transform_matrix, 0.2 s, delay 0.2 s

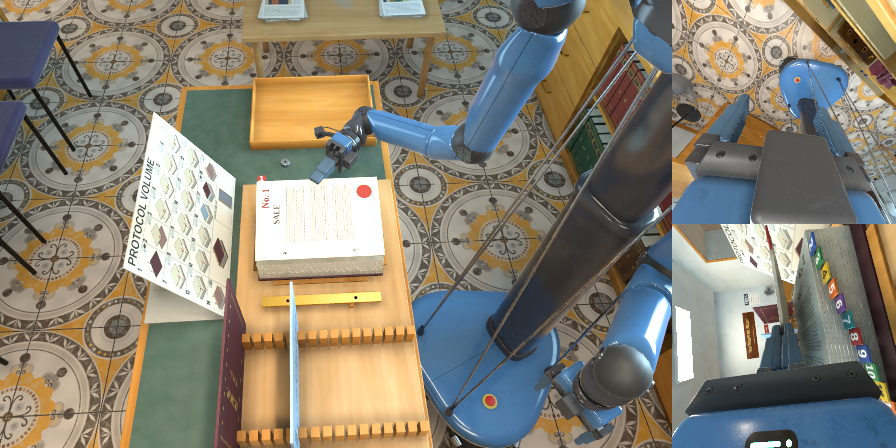R 406 -429 134, 89 44 -10, -6 -11 -99, 5. L 270 281 167, 0 0 -100, 0 -100 0, 94. Base. Camera 743 282 1105, -27 -49 -83, -88 48 1
right matrix: 0.450 -0.056 0.891 0.406 -0.890 -0.111 0.442 -0.429 0.074 -0.992 -0.099 0.134; gripper: 0.005
left matrix: 1.000 0.001 0.001 0.270 0.001 -1.000 -0.001 0.281 0.001 0.001 -1.000 0.167; gripper: 0.094
base: 0.000 0.000 0.000

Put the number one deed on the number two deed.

right matrix: 0.449 -0.041 0.893 0.404 -0.892 -0.088 0.444 -0.429 0.061 -0.995 -0.076 0.117; gripper: 0.000
left matrix: 1.000 0.001 0.001 0.269 0.001 -1.000 -0.001 0.281 0.001 0.001 -1.000 0.167
